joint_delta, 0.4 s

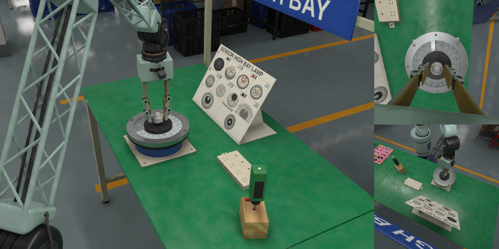R joints 43 35 98 0 47 147, 605 -536 143, 0 0 -100, 18 98 0, 50. Torso joints 34. Camera -592 -102 913, 76 -36 -54, -43 -90 -1

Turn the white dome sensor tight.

R500500500500501113500
